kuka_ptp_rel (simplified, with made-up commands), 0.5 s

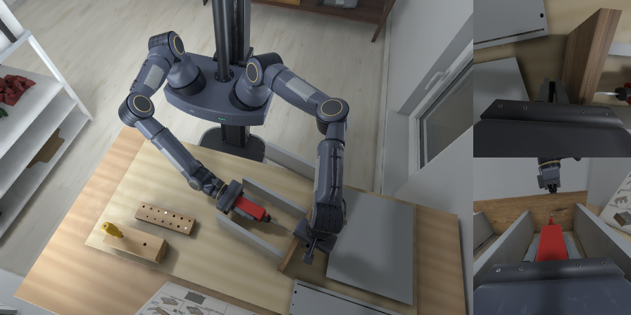R joints -10 90 29 68 95 30 14, 535 307 79, 22 97 -13, 98 -22 0, 42. L joints 47 64 61 47 -72 82 -21, 597 501 92, 7 1 -100, -25 -97 -3, 11. Torso joints 560. Base. Camera 854 364 988, -48 -17 -86, -31 95 -2

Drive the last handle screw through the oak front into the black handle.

R: GRIP(32.0)
L: PTP_REL {A1 0.02, A2 0.04, A3 0.05, A4 -0.13, A5 0.12, A6 0.07, A7 -0.03}
L: GRIP(0.0)
